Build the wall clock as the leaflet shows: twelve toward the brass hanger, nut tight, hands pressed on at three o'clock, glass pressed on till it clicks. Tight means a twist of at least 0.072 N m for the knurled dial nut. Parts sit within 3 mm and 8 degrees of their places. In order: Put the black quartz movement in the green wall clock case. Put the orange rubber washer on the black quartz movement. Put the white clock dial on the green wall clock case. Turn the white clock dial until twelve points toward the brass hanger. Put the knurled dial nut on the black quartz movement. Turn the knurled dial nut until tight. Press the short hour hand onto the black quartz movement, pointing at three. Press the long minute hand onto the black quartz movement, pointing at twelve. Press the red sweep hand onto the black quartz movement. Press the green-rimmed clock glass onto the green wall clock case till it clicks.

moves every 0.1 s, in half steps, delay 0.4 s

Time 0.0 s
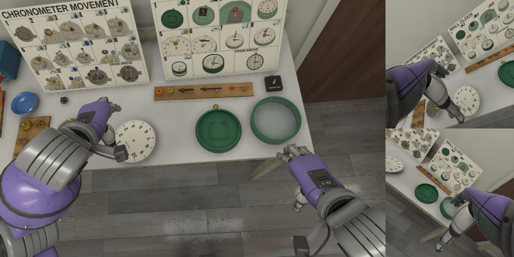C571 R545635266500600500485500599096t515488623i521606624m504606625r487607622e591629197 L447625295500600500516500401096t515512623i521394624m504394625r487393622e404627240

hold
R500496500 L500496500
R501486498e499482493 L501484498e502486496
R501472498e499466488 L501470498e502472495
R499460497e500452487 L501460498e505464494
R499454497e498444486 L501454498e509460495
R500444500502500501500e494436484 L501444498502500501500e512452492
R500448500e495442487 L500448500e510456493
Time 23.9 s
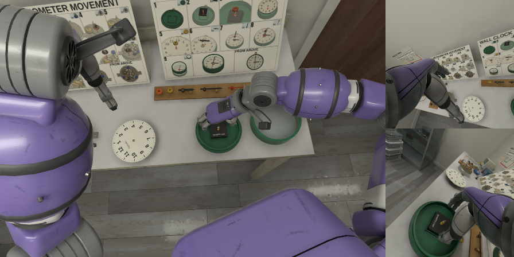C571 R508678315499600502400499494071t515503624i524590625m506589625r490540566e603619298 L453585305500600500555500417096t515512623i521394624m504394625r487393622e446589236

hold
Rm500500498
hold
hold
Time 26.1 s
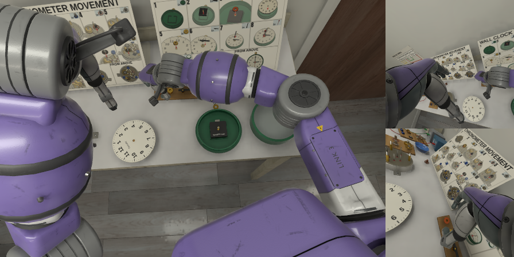C571 R457669345500600499426501567033t516514609i515581612m506544574r490540566e545615303 L452585305500600500556500417096t515512623i521394624m504394625r487393622e446589236

R502516505t500503499i500497499m500500499r500500499
R500502500t500501500i500499500m500499500r500499500
Rt500501499i500496499m500500499r500500499
R500504500t501500500i500499500m500500501r500500501
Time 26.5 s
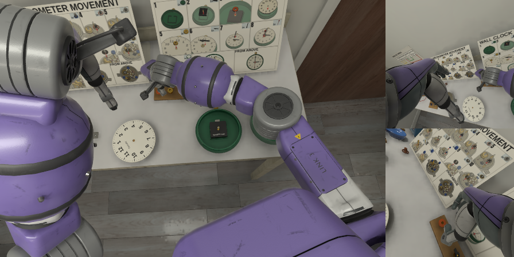C571 R455679354500600499440501580025t516519607i516575608m506544574r490540566e536620299 L453585305500600500555500417096t515512623i521394624m504394625r487393622e446589236

R500516500t501500500i500498500m500501500r500501500e498502499
R502530501i500500501m500500501r500500501e495508498
R501532503
R501532503
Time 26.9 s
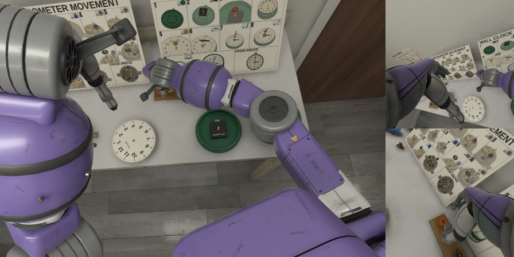C571 R456681354500600500442500582021t516521606i517573607m506543574r490540566e535622299 L453585305500600500555500417096t515512623i521394624m504394625r487393622e446589236

R502528501
R500526500
R500514500
hold
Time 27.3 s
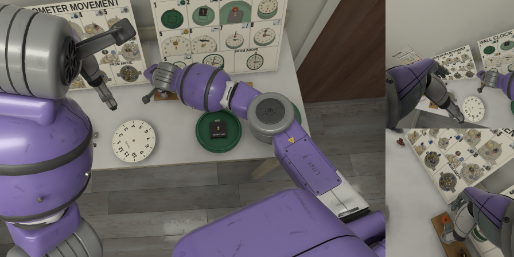C571 R456686355500600500442500581021t517521606i517572608m506544574r490540566e534623298 L453585305500600500555500417096t515512623i521394624m504394625r487393622e446589236

R502500501
Rt500503500i500497500
Rt500505500i501495500
Ri501495500
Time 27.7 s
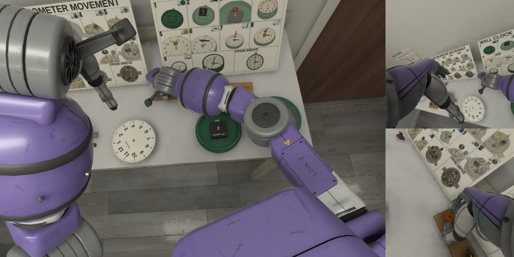C571 R456691355500600500442500581021t517521606i517572608m506543575r490540566e533626297 L453585305500600500555500417096t515512623i521394624m504394625r487393622e446589236

Rt500503500i501495500
Rt500502500i500495500
Rt500502500i500495500
Rt500502500i500495500
Rt501503500i501495500
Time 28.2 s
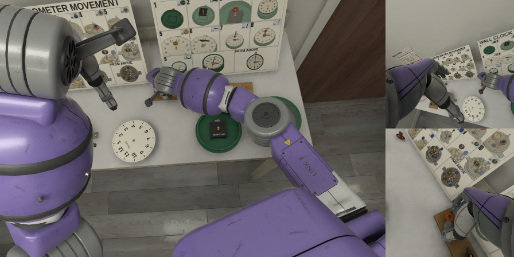C571 R456691355500600500442500581015t517525606i517568608m506543575r490540566e533626297 L453585305500600500555500417096t515512623i521394624m504394625r487393622e446589236

Rt500501500i500499499
Rt500502499i500497498m500500499r500500499
Rt500504498i501495497m500500497r500500497
Rt500505497
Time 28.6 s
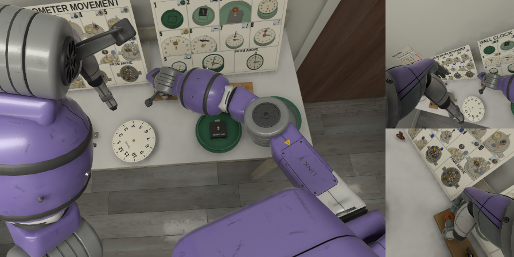C571 R456691355500600500442500581010t517528606i518562608m506543575r490540566e533626297 L453585305500600500555500417096t515512623i521394624m504394625r487393622e446589236

R500500500m500500497r500500497
R500494500i501494497m500500497r500500497
R500484500t501503498m500500497r500500497
R500458500m500500497r500500497
